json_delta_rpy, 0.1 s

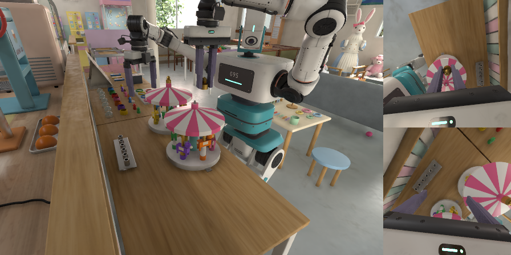R 490 -217 270, 0 0 -100, -93 -38 0, 128. L 422 122 368, 0 1 -100, 97 -25 0, 26. Base. Camera 826 596 549, -53 -70 -48, -81 59 2

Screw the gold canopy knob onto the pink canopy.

{"left": {"position": {"x": -9.6, "y": -20.2, "z": -0.4}, "rotation": {"roll": 0.0, "pitch": 0.1, "yaw": 1.3}, "grip": 0.00}}
